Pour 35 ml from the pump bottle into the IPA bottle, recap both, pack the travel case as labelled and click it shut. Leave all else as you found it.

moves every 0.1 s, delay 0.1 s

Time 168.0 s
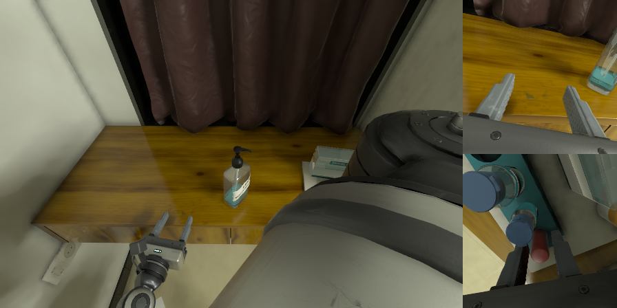C545 R625635339500600500541500591045e614532285 L468633319518517597598500482062e426593209 E452545

hold
R500498500
R500493500
R500486501
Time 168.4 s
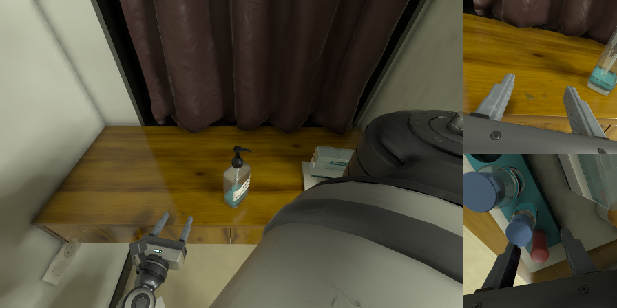C545 R625634339500600500541500591052e614532285 L468633319518517597598500482062e426593209 E452545

R501476503500501500500
R503472509500502500500
R507474523500505500500
R510481536500508500500e496504523
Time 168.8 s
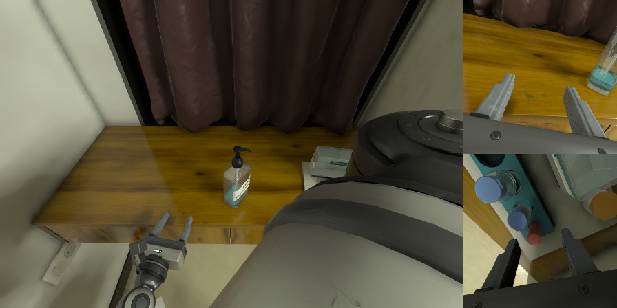C545 R626624342501600500543500590052e614527284 L468633319518517597598500482062e426593209 E452545

R513487542499509500500e493511531
R512494541500509500500e491514535
R510503535500508500500e489515535
R508509525500505500500e489515528 Le499501499
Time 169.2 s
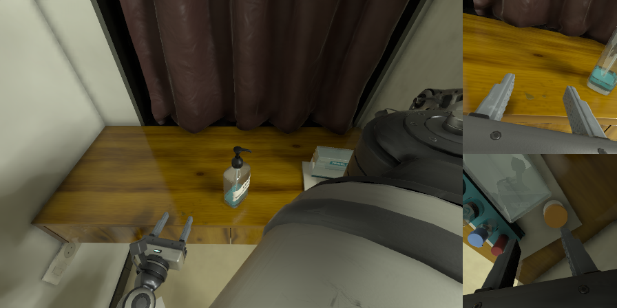C545 R631619359500600500555500584052e612531297 L468633319518517597598500482062e426593209 E452545

R504510513e493512516
R502509504
hold
hold
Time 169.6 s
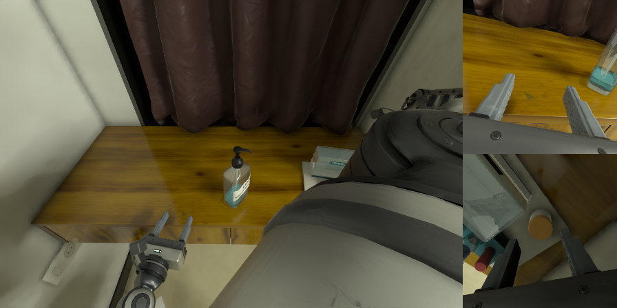C545 R633623364500600500557500582052e608536305 L468633319518517597598500482062e426592209 E452545

hold
R500500499500501500500
hold
R500500500
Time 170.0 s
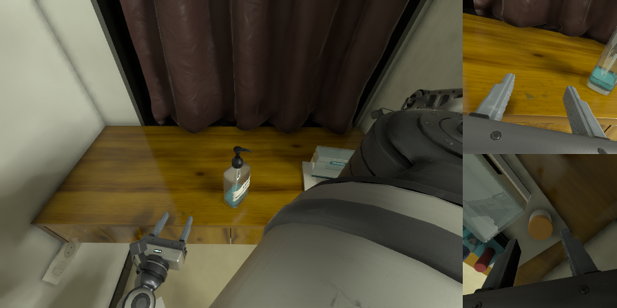C545 R633623364500600500558500582052e608536305 L468633319518517597598500482062e426593209 E452545

hold
hold
hold
hold
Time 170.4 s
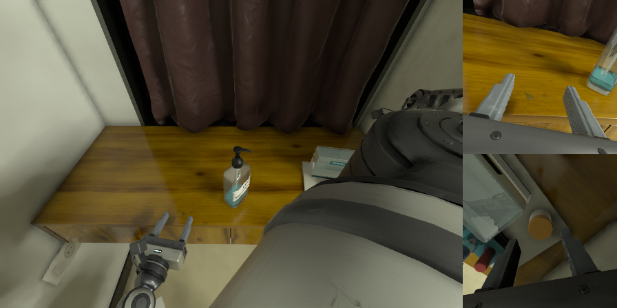C545 R633623364500600500558500581052e608536305 L468633319518517597598500482062e426593209 E452545

hold
R500504500
R500510500
R501518500
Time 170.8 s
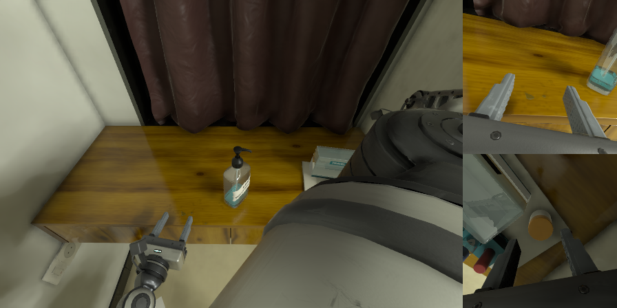C545 R633625364500600500558500581052e608536305 L468633319518517597598500482062e426593209 E452545

R501523500
R501522500
R500518500
R500514500e497514501
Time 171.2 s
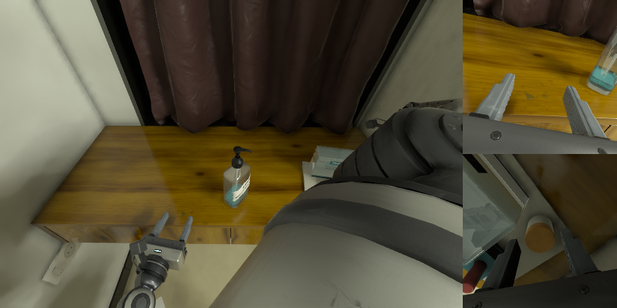C545 R633634364500600500558500581052e606541308 L468633319518517597598500482062e426593209 E452545

R500510500e498513497
R501505499e499507497
Re500502499
R500500500
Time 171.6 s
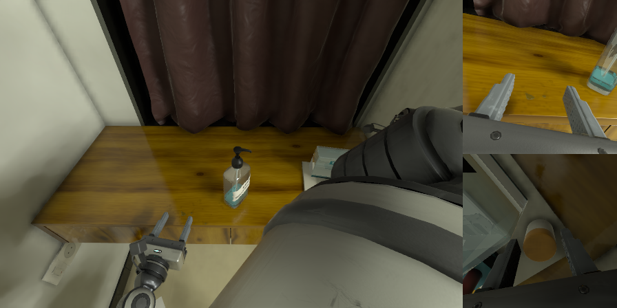C545 R633637364500600500558500581052e605546309 L468633319518517597598500482062e426593209 E452545

hold
hold
hold
hold
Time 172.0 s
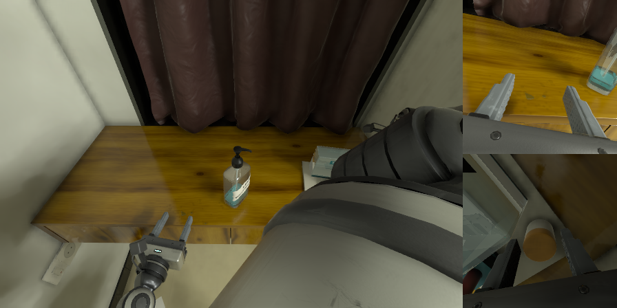C545 R633637364500600500558500581052e605546308 L468633319518517597598500482062e426593209 E452545

hold
hold
R500500500500500500480
hold
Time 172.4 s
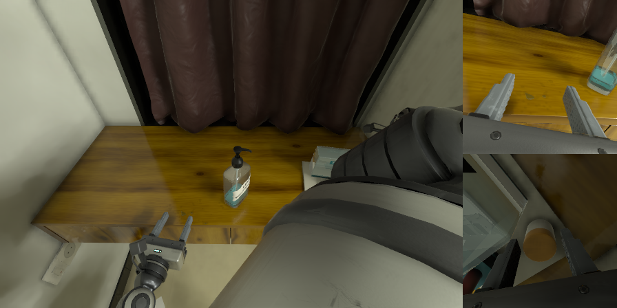C545 R633637364500600500558500581052e605546308 L468633319518517597598500482062e426593209 E452545

hold
hold
hold
R500495500500500500492
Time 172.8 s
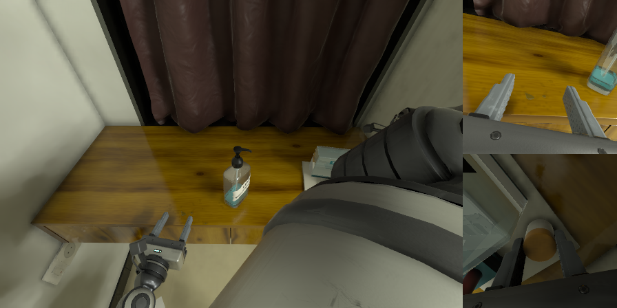C545 R633637364500600500558500581037e605546308 L468633319518517597598500482062e426593209 E452545

R500487500
R500474499
R500463499
R500455500
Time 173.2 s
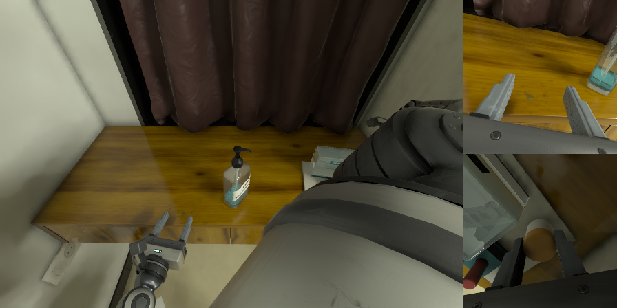C545 R633629364500600500558500581037e607541307 L468633319518517597598500482062e426593209 E452545

R498451500e509476483
R493452496
R485458492
R472474485
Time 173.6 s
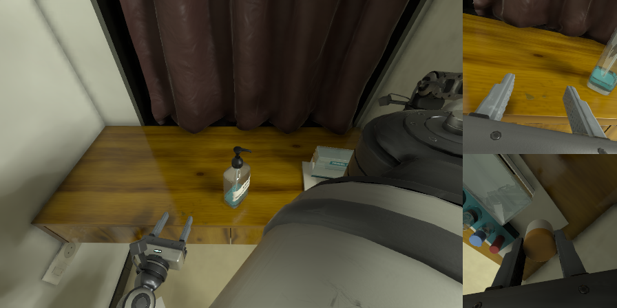C545 R631609363500600500558500581037e610530300 L468633319518517597598500482062e426593209 E452545

R460490479e506483473
R455498476e505488474
R454500476e503489479
R454502476e502490483
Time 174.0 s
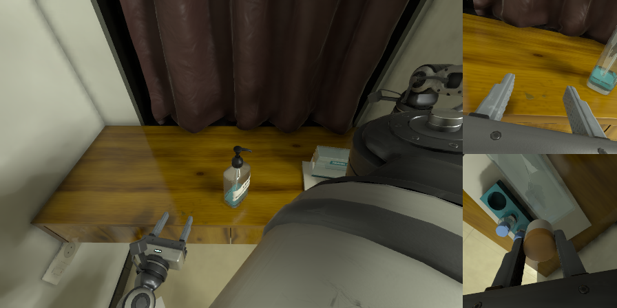C545 R615604354501600500558500581037e613522289 L468633319518517597598500482062e426593209 E452545

R456506477e501493488
R466520482
R478534489
R489541495
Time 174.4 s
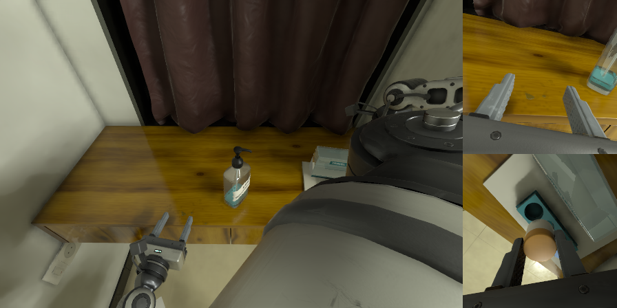C545 R598610346500600500558500581037e613519284 L468633319518517597598500482062e426593209 E452545

R496540498e499515516
R500529500
R500517500
R500508500
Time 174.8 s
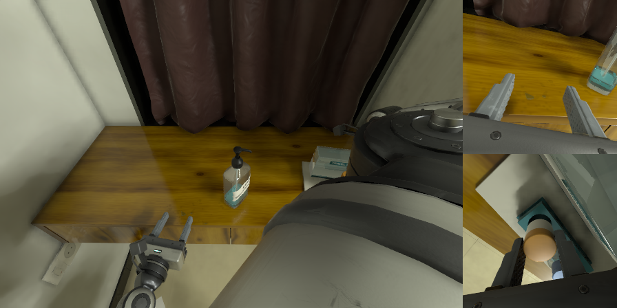C545 R596625345500600500558500581037e613524291 L468633319518517597598500482062e426593209 E452545

hold
hold
hold
hold
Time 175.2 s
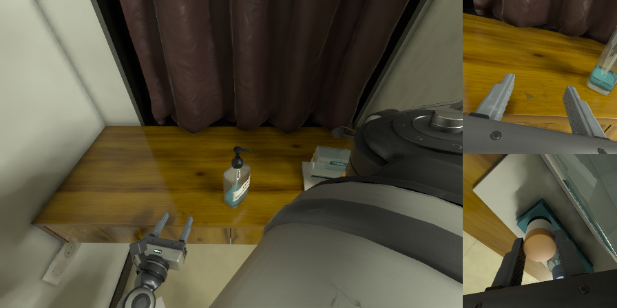C545 R596626345500600500558500581037e613525292 L468634319518517597598500482062e426593209 E452545

hold
hold
hold
hold
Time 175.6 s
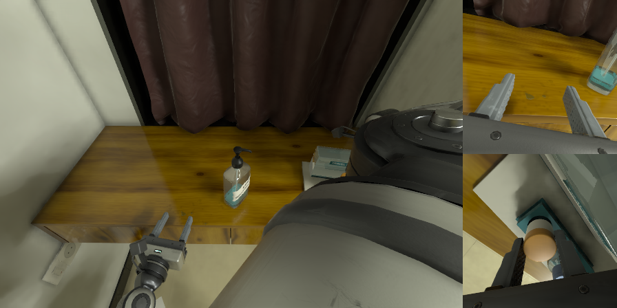C545 R596626345500600500558500581037e613525292 L468633319518517597598500482062e426593209 E452545

hold
hold
R501504499
R501508499
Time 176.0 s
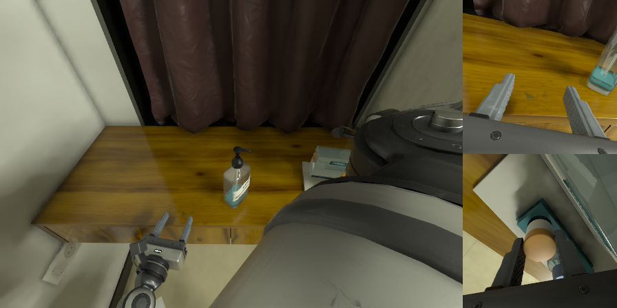C545 R596626345500600500558500581037e613525292 L468633319518517597598500482062e426593209 E452545

R500509499
R500510500
R500513500
R500516500
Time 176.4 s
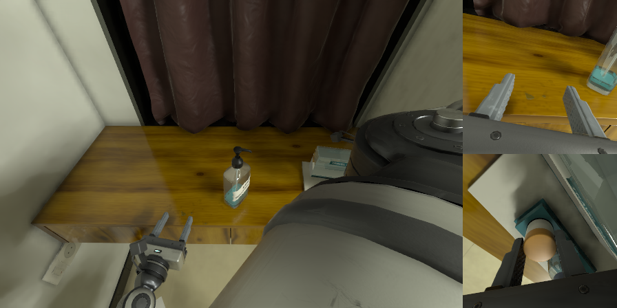C545 R597631345500600500558500581037e612526294 L468633319518517597598500482062e426593209 E452545

R500514500
R500509500
R500504500
hold
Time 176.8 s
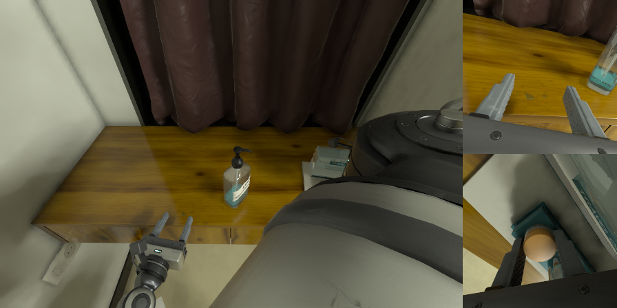C545 R597636344500600500558500581037e611528297 L468633319518517597598500482062e426593209 E452545

R500500500
hold
hold
hold
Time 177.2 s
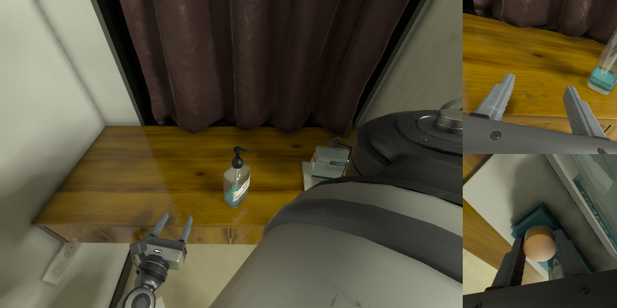C545 R597636345500600500558500581037e611528297 L468633319518517597598500482062e426593209 E452545

hold
hold
hold
hold
